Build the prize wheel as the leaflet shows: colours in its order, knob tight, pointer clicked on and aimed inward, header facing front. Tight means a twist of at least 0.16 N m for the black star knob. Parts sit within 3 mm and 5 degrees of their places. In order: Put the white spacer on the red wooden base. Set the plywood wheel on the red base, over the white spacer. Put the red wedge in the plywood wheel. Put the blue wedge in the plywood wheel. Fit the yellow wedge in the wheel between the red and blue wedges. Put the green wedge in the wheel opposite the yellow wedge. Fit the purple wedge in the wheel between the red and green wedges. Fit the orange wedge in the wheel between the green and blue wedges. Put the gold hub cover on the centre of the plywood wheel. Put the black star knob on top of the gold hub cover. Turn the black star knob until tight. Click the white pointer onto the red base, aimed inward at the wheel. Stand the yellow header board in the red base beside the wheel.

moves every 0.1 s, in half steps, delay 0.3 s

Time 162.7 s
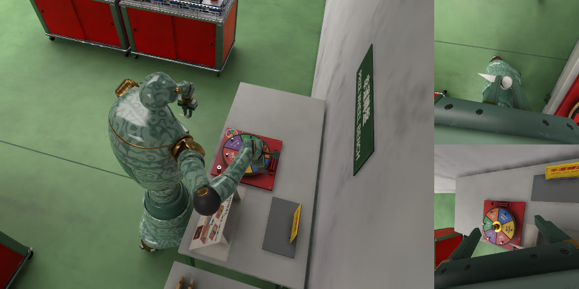C554 R565784432540584536506536407110e502728353 L469854554498600497591500458023e398816570

L570500393513574476500
L570500393511574475500
L569500391508572473500
L568500388506574472500
L566498386501574471500
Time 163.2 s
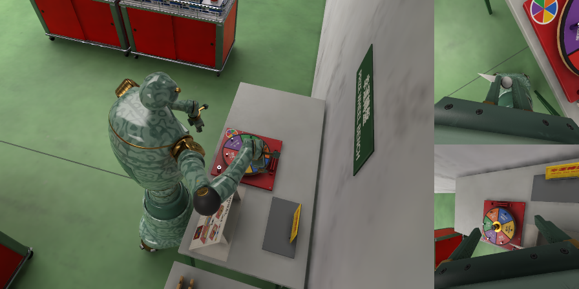C554 R565784432540584536506537407110e502728353 L488854527518598509544500410023e418825558

L566498386495572470500e534500480
L563500383491574471500e535496482
L557500384490572474500e538490485
L549500394486564476500e536488487
L542502408485556479500e534490486
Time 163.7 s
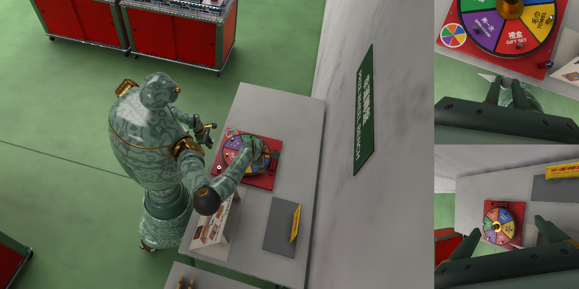C554 R565784432540584536506537407110e502728353 L506853496543590491478501403023e429828547

L530506425486546485500e525492486
L520506446489532490500e518494488
L510504473492518494500
L503502493
hold
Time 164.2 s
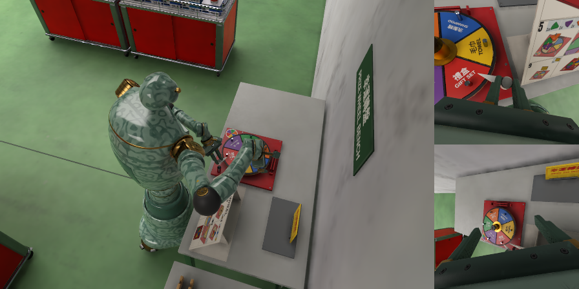C554 R565784432540584536506537407110e502728353 L517854471545579459432501427023e439826542

L500500502
hold
L498504500500498502500
L494508501
L492510502
